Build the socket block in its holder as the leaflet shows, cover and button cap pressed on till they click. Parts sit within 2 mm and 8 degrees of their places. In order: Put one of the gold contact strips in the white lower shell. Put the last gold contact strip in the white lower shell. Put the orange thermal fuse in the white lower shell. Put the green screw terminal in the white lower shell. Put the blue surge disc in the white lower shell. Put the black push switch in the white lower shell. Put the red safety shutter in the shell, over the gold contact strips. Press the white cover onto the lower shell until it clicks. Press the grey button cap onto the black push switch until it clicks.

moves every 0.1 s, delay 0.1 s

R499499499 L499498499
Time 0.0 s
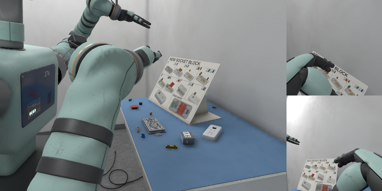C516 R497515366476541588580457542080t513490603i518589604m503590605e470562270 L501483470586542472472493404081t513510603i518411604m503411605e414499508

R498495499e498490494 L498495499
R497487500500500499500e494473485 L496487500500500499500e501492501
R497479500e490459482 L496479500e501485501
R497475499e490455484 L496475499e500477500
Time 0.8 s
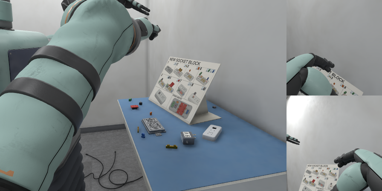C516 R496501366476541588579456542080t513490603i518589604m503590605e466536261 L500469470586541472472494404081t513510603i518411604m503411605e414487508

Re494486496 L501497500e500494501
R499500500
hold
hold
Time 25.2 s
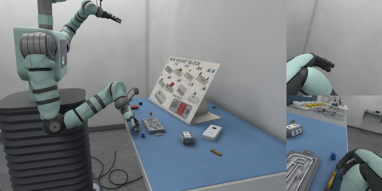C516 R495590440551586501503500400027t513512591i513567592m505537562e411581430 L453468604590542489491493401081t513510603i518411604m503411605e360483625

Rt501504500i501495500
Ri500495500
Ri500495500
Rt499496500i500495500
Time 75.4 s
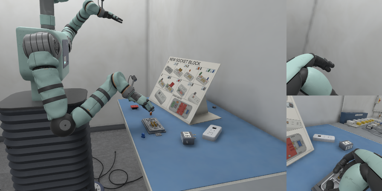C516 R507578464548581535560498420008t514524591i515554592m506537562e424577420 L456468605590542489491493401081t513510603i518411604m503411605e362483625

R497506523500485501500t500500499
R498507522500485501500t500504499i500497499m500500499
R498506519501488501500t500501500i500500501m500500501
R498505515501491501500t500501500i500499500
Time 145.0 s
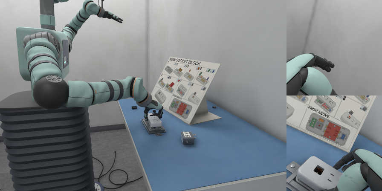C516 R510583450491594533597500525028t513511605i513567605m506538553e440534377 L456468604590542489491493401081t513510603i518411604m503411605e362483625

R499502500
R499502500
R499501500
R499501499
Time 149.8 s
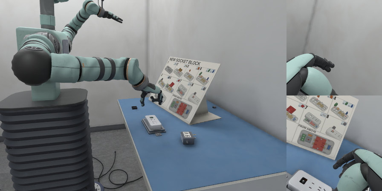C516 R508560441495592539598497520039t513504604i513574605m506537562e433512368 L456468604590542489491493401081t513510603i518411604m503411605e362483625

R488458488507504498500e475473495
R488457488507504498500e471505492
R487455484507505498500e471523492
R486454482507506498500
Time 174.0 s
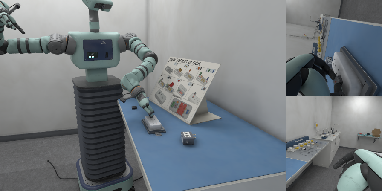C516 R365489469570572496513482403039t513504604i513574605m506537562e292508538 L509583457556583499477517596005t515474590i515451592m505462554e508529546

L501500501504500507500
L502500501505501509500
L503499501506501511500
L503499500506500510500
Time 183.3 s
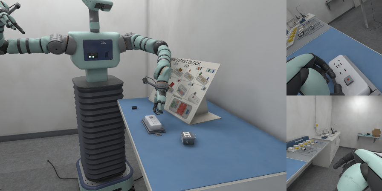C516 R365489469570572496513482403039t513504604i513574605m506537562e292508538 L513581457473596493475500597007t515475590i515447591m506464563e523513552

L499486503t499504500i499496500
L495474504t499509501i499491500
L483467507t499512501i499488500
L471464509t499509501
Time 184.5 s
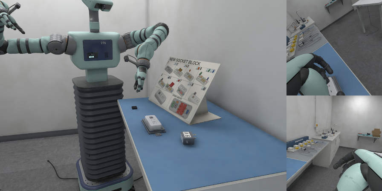C516 R365489469570572496513482403039t513504604i513574605m506537562e292508537 L491555463473596493475500597026t513487591i514434592m506464563e524488553

hold
hold
hold
hold
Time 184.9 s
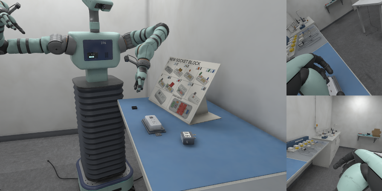C516 R365489469570572496513482403039t513504604i513574605m506537562e292508537 L491556463473596493475500597026t513487591i514434592m506464563e524488553

hold
hold
hold
hold
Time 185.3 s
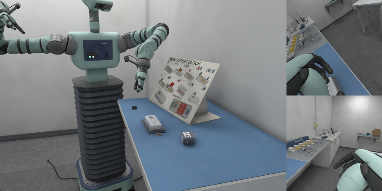C516 R365489469570572496513482403039t513504604i513574605m506537562e292508537 L491556463473596493475500597026t513487591i514434592m506464563e524488553

done
